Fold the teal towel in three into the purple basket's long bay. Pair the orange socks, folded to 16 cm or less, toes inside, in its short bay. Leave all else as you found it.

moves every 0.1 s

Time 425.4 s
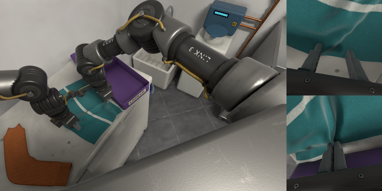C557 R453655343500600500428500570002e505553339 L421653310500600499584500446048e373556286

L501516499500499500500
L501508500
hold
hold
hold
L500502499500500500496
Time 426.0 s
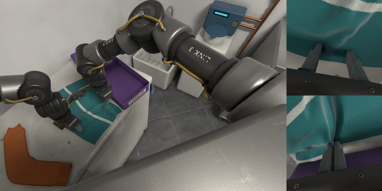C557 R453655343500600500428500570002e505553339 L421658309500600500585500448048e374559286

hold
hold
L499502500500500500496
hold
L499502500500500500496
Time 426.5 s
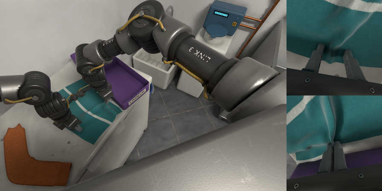C557 R453655343500600500428500570002e505553339 L421658309500600500585500448040e374559286

hold
L500502499500500500496
hold
L500502499500500500496
hold
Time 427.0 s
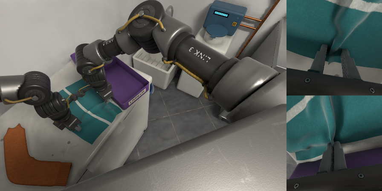C557 R453655343500600500428500570002e505553339 L421658309500600500585500448029e374559286

L499502500499500500496
hold
L500502500500500500496
hold
L500502499500500500496
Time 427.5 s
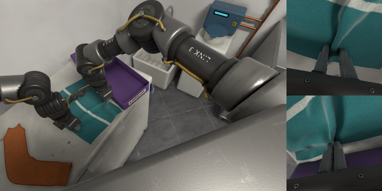C557 R453655343500600500428500570002e505553339 L421658309500600500585500448021e374559286

hold
L500502499500500500496
hold
L499502500500500500496
hold
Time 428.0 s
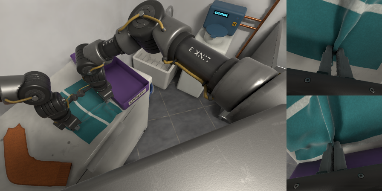C557 R453655343500600500428500570002e505553339 L421658309500600500585500448010e374559286

L500502500500500500497
hold
L500502499500500500497
hold
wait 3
L500502500499500500505
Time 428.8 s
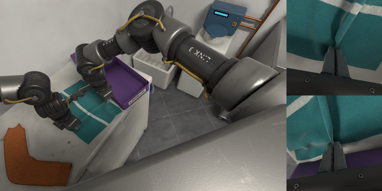C557 R453655343500600500428500570002e505553339 L421658309500600500585500448002e374559286

R501498500 L500496501500503499490
R502495499 L502486502500507499500e499486501
R503490498 L504474504501511498500e497477500
R504487497500500499500 L506465506501515498500
R505485497 L507461507502517498500
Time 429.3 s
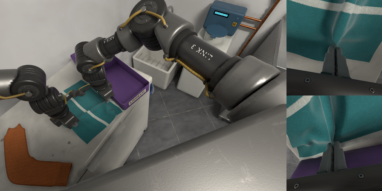C557 R454652342500600500428500570002e506550340 L423650310502600501577499437002e373552286

R506485496 L507460509502518498500
R507487496 L508464512501519497500
R509489494 L509468516501520496500
R511490492e509488505 L510472519501520496500
R512491492 L510474521502520497500e507479504
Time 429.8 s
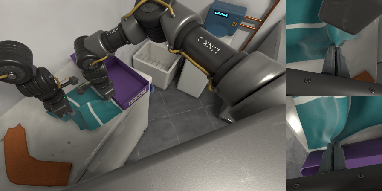C557 R457645339500600500428500570002e510545342 L426632317508600502553497415002e373540286

R512492491500500500500 L510474521502520497500
R511491492 L509474520503520497500
R512492493 L510476520503519496500
R511493494 L512476521503519495500
R511495496 L514478522502519495500
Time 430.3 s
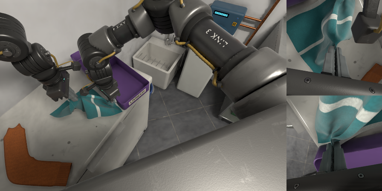C557 R463641336500600500428500570002e515541345 L431620327515599502522499403002e377532288

R511497500 L516480523501519494500
R511499503 L516484523501518494500
R509500504 L514487519501514495500
R506500502 L510491513501510496500
L505495506
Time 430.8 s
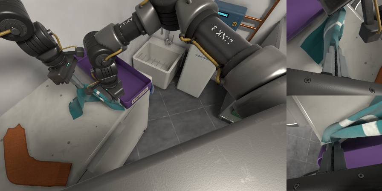C557 R467641336500600500429500570002e518540346 L438613336523597499497499400002e383528292

hold
hold
hold
hold
hold
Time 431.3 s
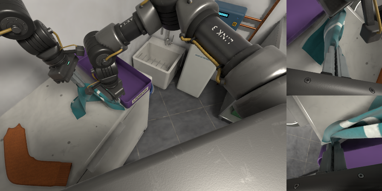C557 R468641336500600500429500570002e519540347 L438612337524597499495500400002e383528292

hold
hold
R500500500500501500500
R501500500500507500500
R501500500500513500500
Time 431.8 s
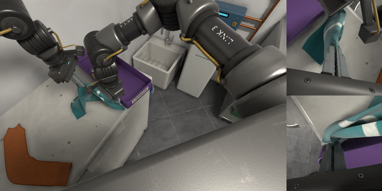C557 R468641336500600500431500572002e519540347 L438612337524597499495500400002e383528292

R501500500500517500500
R501500500500519500500
R501500500500520500500
R501500500500520500500
R501500500500519500500
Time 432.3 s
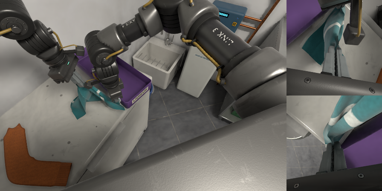C557 R468641336500600500459500591002e520543348 L438612337524597499495500400002e383528292

R501500500500520500500
R501500500500520500500e502502501
R501500500500520500500
R501499500500519500500
R501499500500519500500
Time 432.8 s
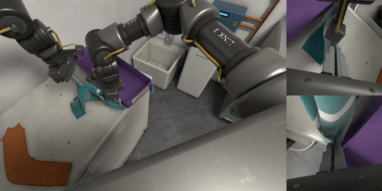C557 R469640337500600500488500599002e522544348 L438612337524597499495500400002e383528292

R501500500500520500500
R501501500500520500500
R501500499500520500500
R501500499500519500500
R501500499500520500500e501501501
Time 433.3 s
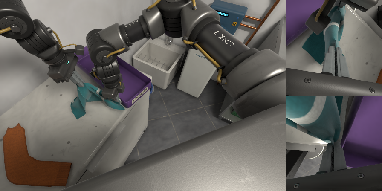C557 R469640337500600500521500598002e523546349 L438612337524597499495500400002e383528292

R501500500500520500500e499495499
R501499500500520500500e498491499
R502500500500519499500
R503499502500519500500
R506501504500519500500
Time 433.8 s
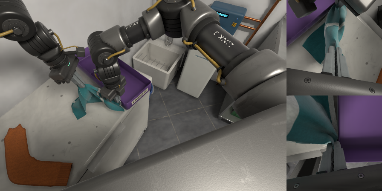C557 R470642337500600500555500584002e523547349 L438614337524597499495500400002e384529292

R508503505500515500500
R508507505500510500500
R505506503500505499500
hold
hold
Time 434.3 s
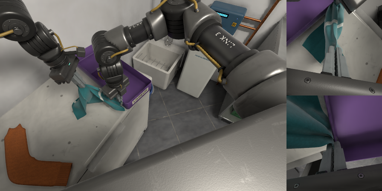C557 R472643339500600500565500576002e525548350 L439614337524597499495500400002e383529293

hold
hold
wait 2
R501505500
R501506500
hold
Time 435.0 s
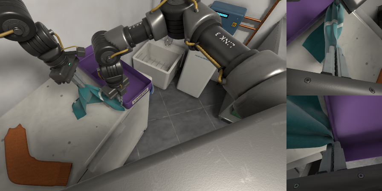C557 R472643339500600500565500576002e525549350 L439614337524597499495500400002e383529293

hold
R501506500499500500500 L499499501
L499497502
L500494502
L500493503
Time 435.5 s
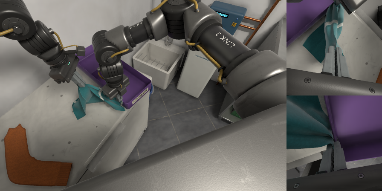C557 R471643339500600500565500576002e525549350 L439612338524597499495500400002e384529293

L500493503
L500493503
L500492503
L499492503
L499492504
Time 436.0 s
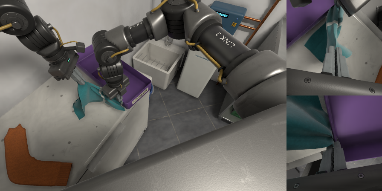C557 R471643339500600500565500576002e525549350 L439610339524597499495500400002e384527293

L499492504
L499492503
R502506500 L499491503
L499491503
L499491503
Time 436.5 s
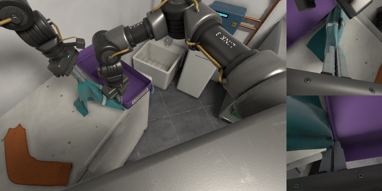C557 R471643339499600500565501576002e526549350 L440607340524597499495500400002e386525293

L499491503
L498490503
L498489503
L498489503
L498489504
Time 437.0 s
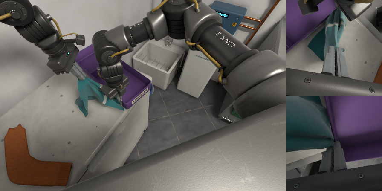C557 R471643339499600500565501576002e526549350 L441605340524597499495500400002e387524293

L498489504
L498488503
L498488503
L497487503
R500500500500500500500 L500500499500500500500
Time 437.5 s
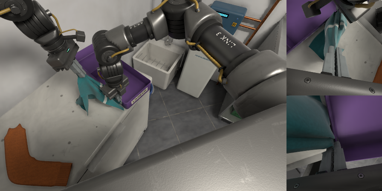C557 R471642339498600500565501576002e526549350 L441602342524597498494500400002e388523294

hold
hold
L498497501
hold
hold
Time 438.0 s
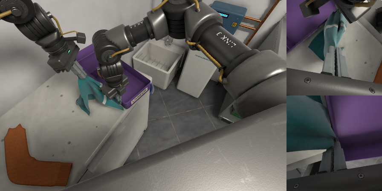C557 R470642339498600500565502576002e526548350 L442604341525597498494500400002e388523294

hold
hold
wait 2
R502494498502501501514 L504506499
R504489496505503503512 L510512499500501501500
R512489496508503507500 L517510499501503503500
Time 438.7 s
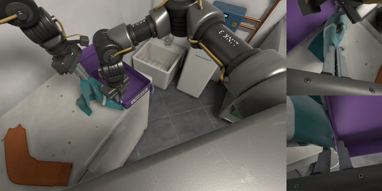C557 R472640338495600505567500574016e528547351 L444607341524597498493500400002e389525295

R520494497511501510500 L521502499502505505500
R526498498512500512500 L523495499502507506500
R527500498512500513500 L523492499502508507500
R524502498510500512500 L523491500502508508500
R518504499508500509500 L524492499502508508500
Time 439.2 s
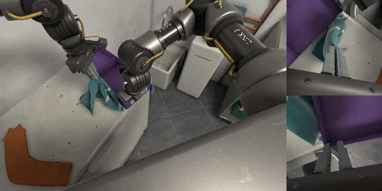C557 R483639337476594523567500574014e543549355 L454604341512599499482502402002e400521300

R510507501505500505500 L526492499501509508500e539484509
R504510502 L526493499501509508500e542481507
R500510502 L524494500501508507500e541479504
R500508502 L520496500501507506500e534484502
L512497499
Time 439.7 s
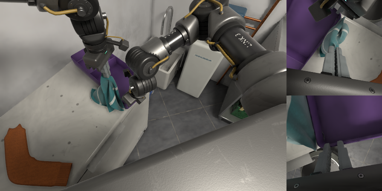C557 R484643338473593526568500574014e547553355 L466602341500600500469500405002e419513303

hold
L499500501500500500500
hold
hold
hold
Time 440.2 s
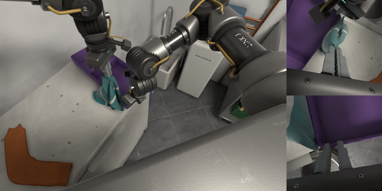C557 R484643338473593526568500574014e547553355 L466601341500600500468500405002e421512303

hold
L500500500
hold
hold
hold
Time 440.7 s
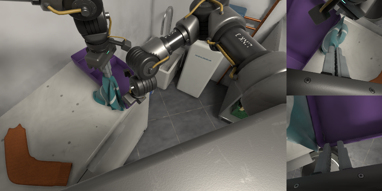C557 R484643338473593526568500574014e547553356 L466601341500600500468500405002e421512303

hold
hold
hold
hold
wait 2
L500497500
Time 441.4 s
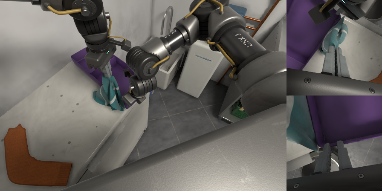C557 R484643338473593526568500574014e547553355 L466601341500600500468500405002e421512303

L500495501
L500493501
L500494501
L500493500
L500493500
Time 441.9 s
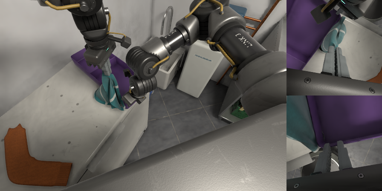C557 R484643338473593526568500574014e547553355 L467598341500600500468500405002e421510302

L500493500
L501494500
L501493501
L501493501
L500493501
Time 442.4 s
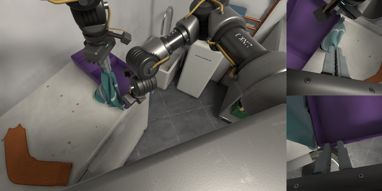C557 R484643338473593526568500574014e547553355 L467595341500600500468500405002e422509302

L500493500
L500492500
L500492500
L500492500
R500503500 L500492501
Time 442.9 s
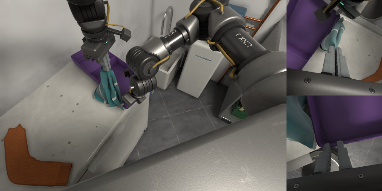C557 R484643338472593526568500574014e547553355 L467592341500600500468500405002e422507301

L501492501
L501491500
L501490500
L500490500e503489495
L500490500e504487494
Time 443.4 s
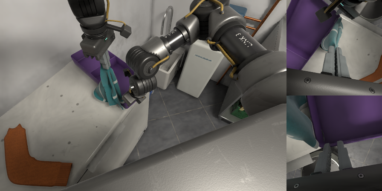C557 R484642338472592526568500574014e547553355 L467590341500600500468500405002e423505300

L500489500
L501489500
L501488500
L501488500e503490495
L501488500
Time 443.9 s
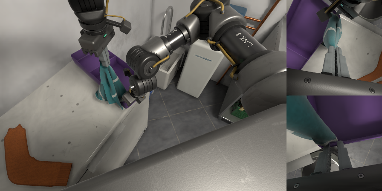C557 R484642338472592526568500574014e548553355 L467587341500600500468500405002e424501298

L500489500
L500488500
L500488500
L501483500
L501483500
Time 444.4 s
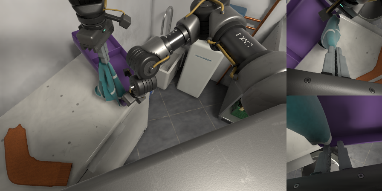C557 R484642338472592526568500574014e548553355 L468583341500600500468500405002e425499297

L501486499
L500490499
L499491500
L499491501
L500491501
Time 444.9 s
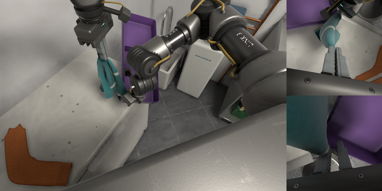C557 R484641338472592526568500574014e548553356 L468579341500600500468500405002e425497296

L500491501
L500491500
L499490500
L498491500
L498491501
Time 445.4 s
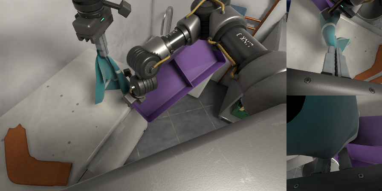C557 R485642338472593525567500574014e548553356 L468576341500600500468500405002e426495295

L498493501
L499495500
hold
hold
hold
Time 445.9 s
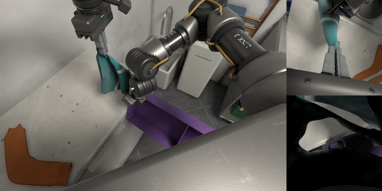C557 R484643338473593525568499574014e546554356 L468574341500600500468500405002e426494294

L496500501
hold
hold
hold
hold
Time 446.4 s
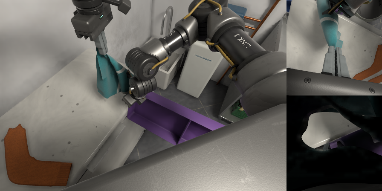C557 R485644338474593525568499574014e546554355 L468574341500600500468500405002e426494294

hold
hold
hold
hold
hold
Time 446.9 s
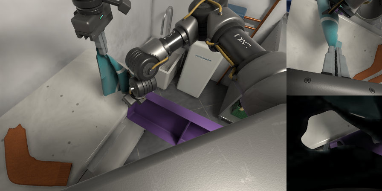C557 R485644338474593525568499574014e546554355 L468574341500600500468500405002e426494294

hold
hold
hold
hold
hold
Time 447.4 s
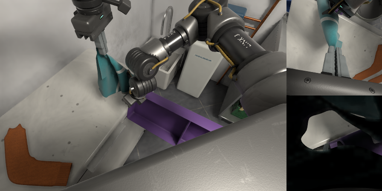C557 R485644338474593525568499574014e546554355 L468574341500600500468500405002e426494294

hold
hold
hold
hold
hold
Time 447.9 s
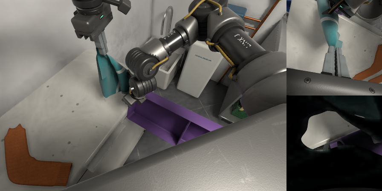C557 R485644338474593525568499574014e546554355 L468574341500600500468500405002e426494294

hold
hold
hold
hold
hold
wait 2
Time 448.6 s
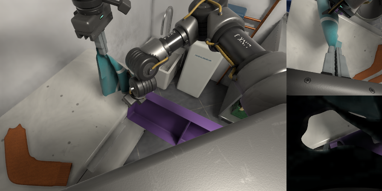C557 R485644338474593525568499574014e546554355 L468574341500600500468500405002e426494294

R498500502 L501499500
R500500500501500502500 L505500498
R502501499502500503500 L507500497
R503501499 L508500497
R503501499501499503500 L508500497
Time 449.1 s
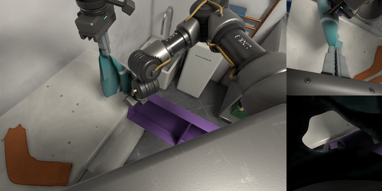C557 R486644337472592527568499574014e548555355 L471575340500600500468500405002e428494294

R503500498501499503500 L508501497
R503501498 L507504496
R503501497502500502500e502501501 L508504496
R503501497502500502500e503502501 L508502497
R502500497502500502500e503502501 L508500497
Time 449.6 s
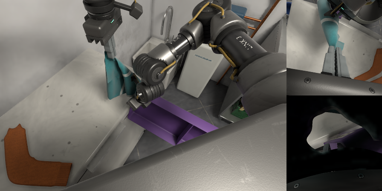C557 R489645335468590529567500574014e551557355 L475576339500600500468500405002e430495295

R503501498501500502500e506503500 L507500497
R503501498501500503500 L508502496
R503501498501500503500 L508502497
R503501498502500502500 L508501497
R503501498502499502500 L507501497
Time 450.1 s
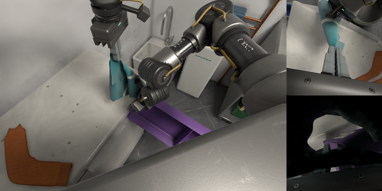C557 R491646334465589530568501574014e553559355 L479577337500600500468500405002e433496296

R502501497 L506501497
R501500499501500502500 L504501498
hold
hold
hold
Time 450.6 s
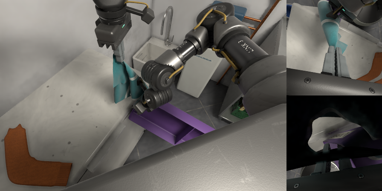C557 R492646333464588531567501574014e555561355 L482577336500600500468500405002e434496296

hold
hold
hold
L498499500
hold
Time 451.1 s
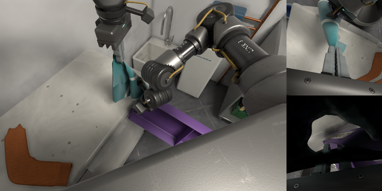C557 R492646333464588531567501574014e555561355 L481577336500600500468500405002e434496296

hold
hold
hold
hold
hold
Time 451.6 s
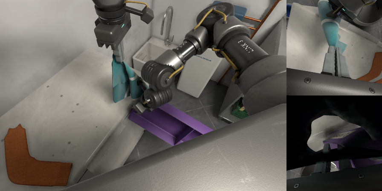C557 R492647333464588531567501574014e555561355 L481577336500600500468500405002e434496296

hold
R500500499501500501500 L502501498
R502501498502500502500 L505502497
R504502497502499503500 L507503497
R504502498502499504500 L508503497
